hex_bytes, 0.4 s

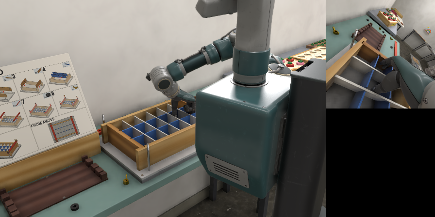R 61 605 1191, 3 100 3, 80 -4 59, 78, tips 17 5 127, 24 102 125, 6 94 128, -10 40 66, -21 39 59. Base. Camera 660, -1 43 90, 100 3 0

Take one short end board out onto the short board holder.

7F284567E7FC7FB7CD0008008008008048167F08008008008008008008008008008007FE7F9
